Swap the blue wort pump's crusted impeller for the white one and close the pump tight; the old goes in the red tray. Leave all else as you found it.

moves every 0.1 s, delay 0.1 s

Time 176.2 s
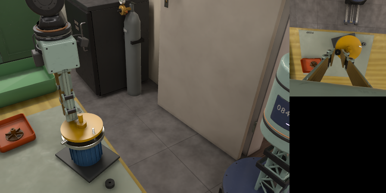C535 R443624408500600500541500409025e538474434

R501500500500542500500
R501500500500542500500
R501500500500542500500
R501500500500543500500
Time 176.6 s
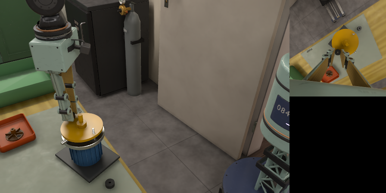C535 R443624408500600500481500402025e538474434

R500500500501543499500
R500500499500543499500
R501500499500542500500
R500500499500542499500
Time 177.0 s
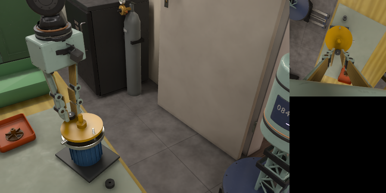C535 R443624408500600500427499432025e538474434

R500500500500543499500
R500500500500543500500
R500500499500543499500
R500500499500543499500
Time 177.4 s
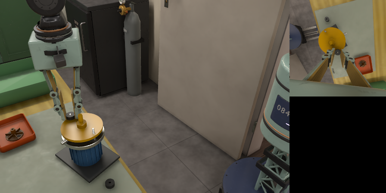C535 R443624408499600500401499486025e538473434

R500500499500543500500
R500500500500543500500
R500500500499542500500
R500500500499542500500
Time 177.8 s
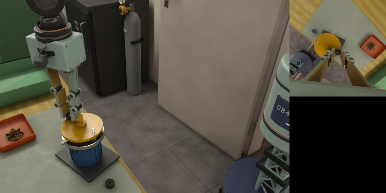C535 R443624408500600500412500547025e538474434

R500500499500542500500
R500500499500531500500
R500500499499514500500
hold
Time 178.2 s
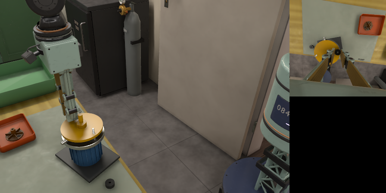C535 R443624408500600500449499586025e538474434

hold
R500500500499500500510
R500500500499500500506
hold
